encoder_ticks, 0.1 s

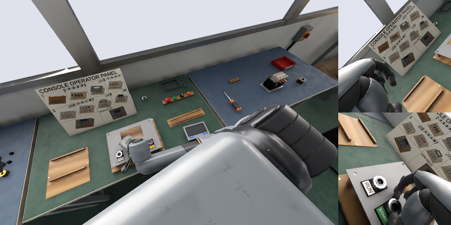R joints 9 27 -71 112 -15 -69 63, 376 33 56, 1 0 -100, 95 32 1, 12, tips 16 27 107, 26 66 109, 6 45 64, -14 43 57. L joints 50 129 -73 138 108 -22 -9, 420 393 291, 0 0 -100, -91 42 0, 19, tips 18 -21 108, 26 -70 109, 6 -44 75, -13 -40 67. Torso joints 824. Base. Head -33 57. Camera 109 -38 715, 45 -29 -84, -54 -84 0
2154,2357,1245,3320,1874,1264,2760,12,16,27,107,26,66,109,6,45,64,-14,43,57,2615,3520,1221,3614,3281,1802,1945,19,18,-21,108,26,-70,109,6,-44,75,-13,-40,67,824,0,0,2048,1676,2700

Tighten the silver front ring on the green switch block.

2107,2271,1259,3273,1768,1151,2874,13,15,26,107,26,67,109,6,45,64,-13,42,57,2611,3519,1224,3616,3273,1803,1954,19,18,-22,108,26,-70,109,6,-44,74,-13,-40,67,824,0,0,2048,1677,2700
